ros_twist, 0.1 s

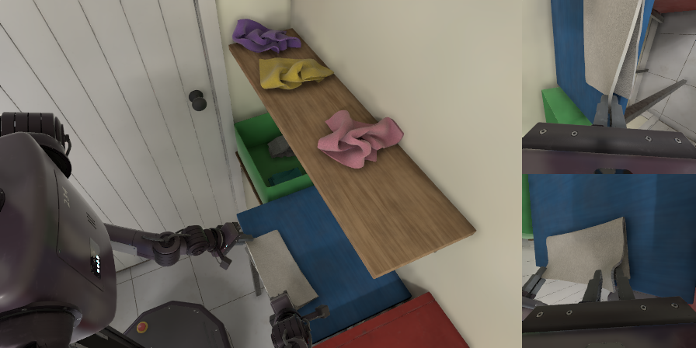R 465 -118 839, 22 52 -83, 10 -86 -51, 22. L 438 116 827, 74 6 -67, -67 -6 -74, 3. Base. Camera 335 -364 1800, 20 58 -79, 93 -38 -5

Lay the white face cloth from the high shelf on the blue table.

right_twist: {linear: {x: -0.001, y: 0.002, z: -0.007}, angular: {x: -0.04, y: 0.02, z: 0.01}}
right_gripper: {position: 0.022}
left_twist: {linear: {x: 0.001, y: 0.001, z: -0.005}, angular: {x: 0.00, y: -0.03, z: 0.00}}
left_gripper: {position: 0.022}
cmd_vel: {linear: {x: 0.000, y: 0.000}, angular: {z: 0.00}}
